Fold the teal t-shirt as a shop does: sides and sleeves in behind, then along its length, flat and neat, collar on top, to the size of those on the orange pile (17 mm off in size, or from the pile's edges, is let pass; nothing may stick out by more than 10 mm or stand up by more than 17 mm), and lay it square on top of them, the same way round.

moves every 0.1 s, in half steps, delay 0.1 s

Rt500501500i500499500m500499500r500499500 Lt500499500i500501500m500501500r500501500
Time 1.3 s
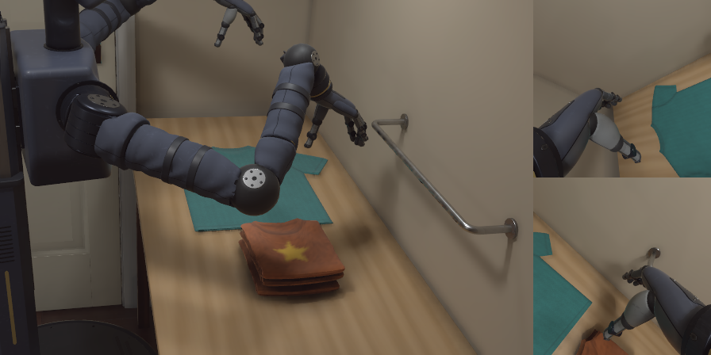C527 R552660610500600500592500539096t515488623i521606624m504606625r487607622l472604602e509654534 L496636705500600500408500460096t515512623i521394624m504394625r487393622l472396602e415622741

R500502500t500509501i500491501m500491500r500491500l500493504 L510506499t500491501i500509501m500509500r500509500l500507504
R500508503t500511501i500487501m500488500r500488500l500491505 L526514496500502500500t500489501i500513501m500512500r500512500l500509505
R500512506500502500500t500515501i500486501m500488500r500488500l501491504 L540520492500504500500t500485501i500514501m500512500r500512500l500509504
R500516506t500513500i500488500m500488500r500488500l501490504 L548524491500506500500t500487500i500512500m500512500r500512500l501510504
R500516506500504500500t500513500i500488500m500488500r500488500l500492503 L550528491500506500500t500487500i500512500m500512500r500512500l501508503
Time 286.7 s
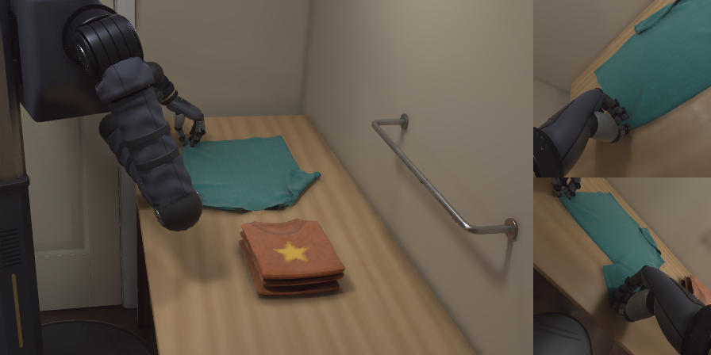C527 R453713631502600501590498543006t516535624i521555626m504557625r487555622l472555610e473676552 L464713709502600500401502487004t515463625i521444626m504445625r487449622l473445609e363651728

Rt500505500i500494499m500496500r500494500 Lt499494500i500506499m500505500l500505500
Rt500506500m500496501 Li500506499m500505500
Rt500507500i500496499m500496501 Lt500494498i500503499m500501499
Rt500504500m500495500 L498508501t502477491i499513495m501506497
Rt500506498i500497499m500499499 Lt504460480i497521490m501510494
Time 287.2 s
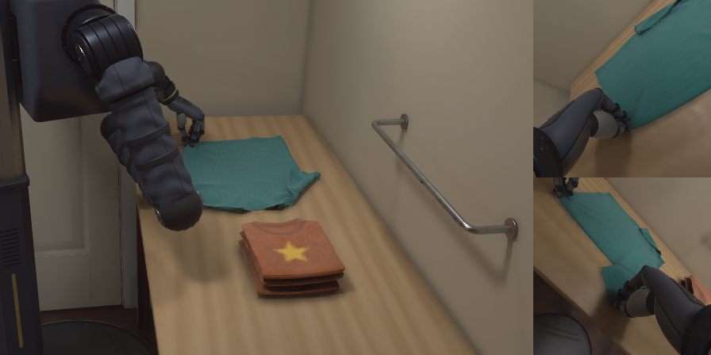C527 R454713632502600501590498543000t515538626i521550626m504552626r487547622l472549610e473676553 L464713709502600500401502487000t515463626i521449626m504449626r487453622l472451609e363651728

Rt502523491i499489496m500495497 L498506501t507450470i496527486m501514493
Rt505538481i497481491m501491495
Rt507546471i496476487m501487493
hold
hold
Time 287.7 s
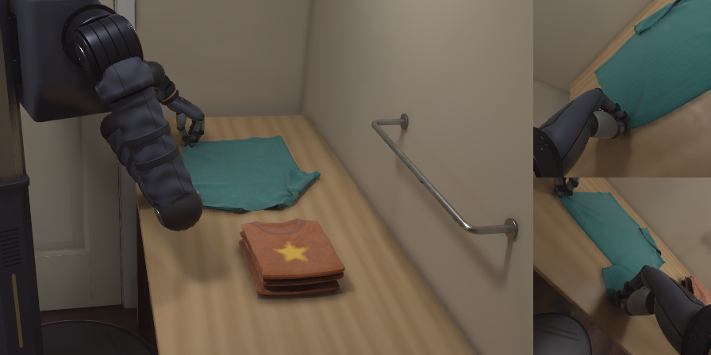C527 R454713632502600501590498543000t514542625i522546624m505552625r487547622l472549610e473676553 L464713709501600500401501487000t515461626i522449626m505450625r487453622l472451609e363651728

hold
hold
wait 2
R504496502498500504500 L501502502500500503500
R507484502497500505500 L501500502500500506500
R511474504498502507500 L501496502500500506500
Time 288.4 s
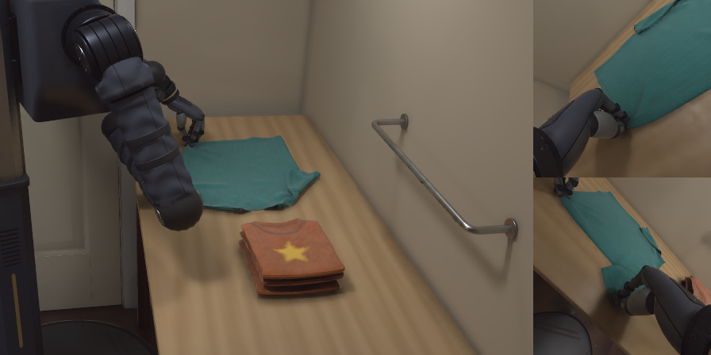C527 R454712632500600500590500543000t514543624i522546624m508553626r487547622l472549610e473676553 L464713709500600500401500487000t515461625i522449626m505450625r487453622l472451609e364651728

R511470504497502508500 L504492502500500506500
R514466504495500510500 L504490502499500508500
R517464504495500510500 L506490500499500508500
R520464504496502511500 L506490500499500508500
R522466505496502511500e519494516 L507490502498498510500
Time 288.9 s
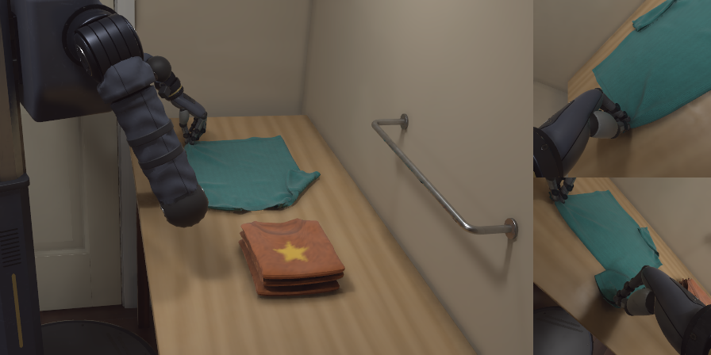C527 R457703633492600497590509542000t514544624i522546624m508554627r487547622l472549610e475675555 L465711709493600499401493487000t515461625i522449626m505450625r487453622l472451609e367651729

R524466506493502511500e521492519 L507490502498498510500
R526466506493502511500e527486522 L508490501499500511500
R531466508495502512500e563462525 L508490501499500511500
R533468508495502512500e571456524 L510490502499500511500
R539472509495502512500e551464517 L511492504499500511500
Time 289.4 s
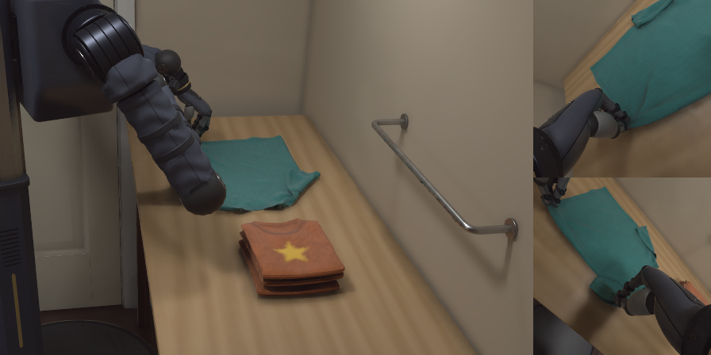C527 R464694634481598492590520539000t514544624i522546624m508554627r487547622l472549610e484671560 L467708710484599498402483487000t515461625i522449626m505450625r487453622l472451609e373651730

R539474509495502512500e535474510 L511492501498500510500
R539476509495502512500e536470508 L511492501498500510500
R540478510495502512500e541462505 L511494504499500511500
R543480510495502512500e542458503 L513494502499500511500
R543484510495502512500e540456500 L513496502498498510500
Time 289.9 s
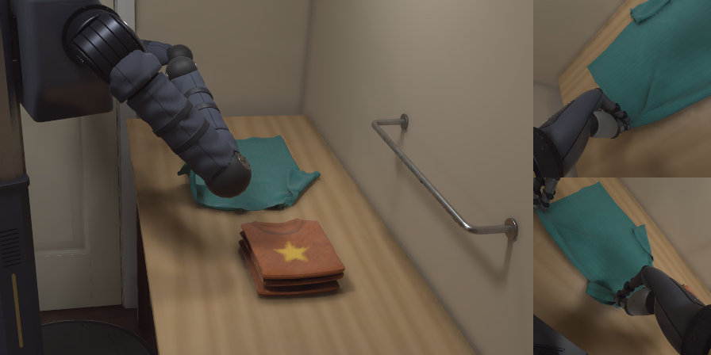C527 R474687637470595488587533536000t514544624i522546624m508554627r487547622l472549610e496662563 L469706710474596496404473487000t515461625i522449626m505450625r487453622l472451609e380651730

R542486509496502511500e538456499 L511496501498498510500
R540488510495500510500e536456498 L511496501499500508500
R539492509495500510500e531458500 L510498502499500508500
R536492508497502508500e527460498 L510498502500500506500
R532494507498502507500e521466497 L508500503500500506500
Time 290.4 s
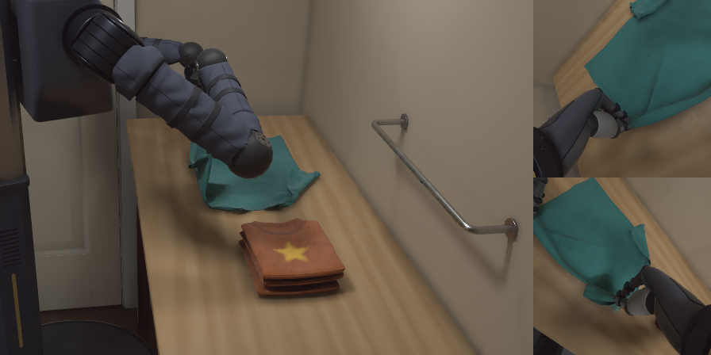C527 R485684639461590484584543534000t514544624i522546624m508554627r487547622l472549610e506650563 L472705711466594495407465486000t515461625i522449626m505450625r487453622l472451609e387651730

R526496506498502507500e517474498 L508498501500500506500
R517498504 L506498500
hold
hold
hold
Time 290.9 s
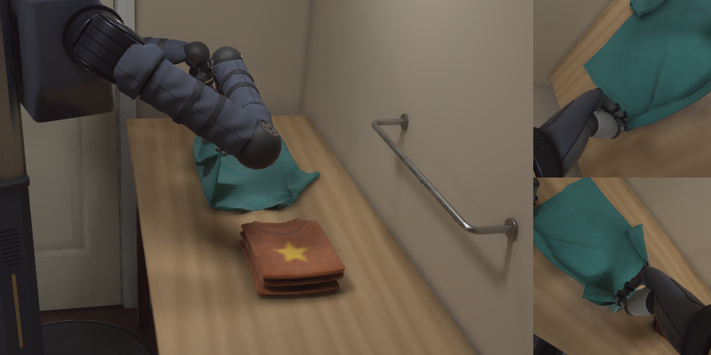C527 R490683640457589483583546532000t514544624i522546624m508554627r487547622l472549610e510645563 L473705711463593495408463487000t515461625i522449626m505450625r487453622l472451609e391651729

hold
hold
hold
hold
hold
hold
hold
hold
hold
hold
Rt508542473
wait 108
R510500502500500503500 L503500500500500503500
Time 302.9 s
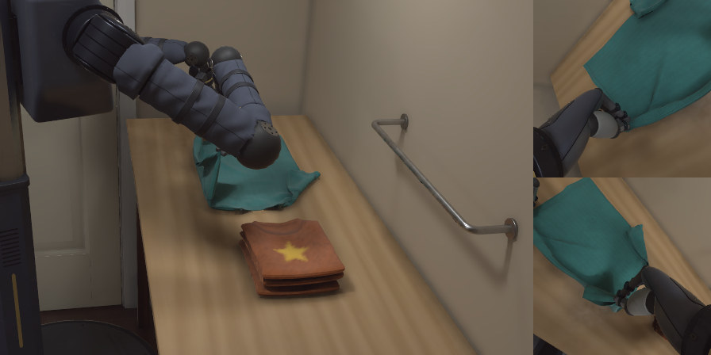C527 R490683640457589483583546532000t514544624i522546624m508554627r487547622l472549610e509645563 L473705711463593495408463486000t515461625i522449626m505450625r487453622l472451609e391651729

R520502504498500504500 L506500500500500506500
R528502505497500505500 L508502501498500507500
R529504506498500507500 L510502502498500507500
R533506508498502507500 L510500502499500508500
R533506508497502508500 L510500502499500508500
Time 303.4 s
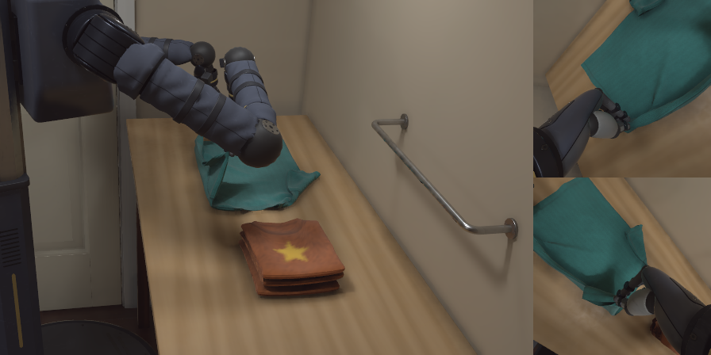C527 R495684642453586482580551531000t514544624i522546624m508554627r487547622l472549610e510644563 L475705712458591494410458487000t515461625i522449626m505450625r487453622l472451609e394651729

R535508507498502510500 L510500502499500508500
R536512508498502510500 L510502502499500508500
R536514508495502510500 L511502501499500511500
R533514508496502511500 L513504502499500511500
R535518507496502511500 L511504504498500510500
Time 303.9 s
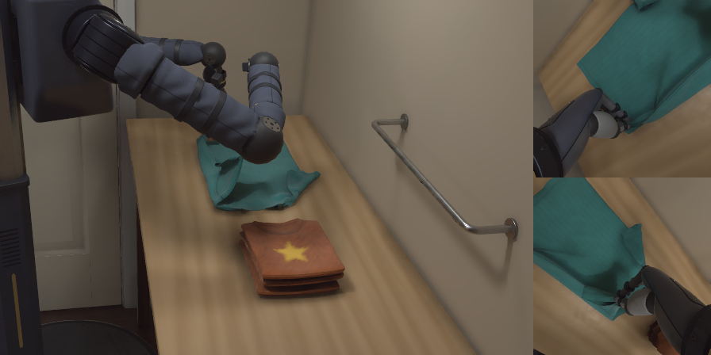C527 R505687644445581480576559528000t514544624i522546624m508554627r487547622l472549610e511643566 L478705712450586493415450487000t515460625i522449626m505450625r487453622l472451609e401651727

R535520507496502511500 L510504502498500510500
R533522508498502510500 L510502502499500511500
R531524508498502510500 L510504502499500511500
R526528506495502510500 L511504501499500511500
R526528506495502510500 L510504502499502511500
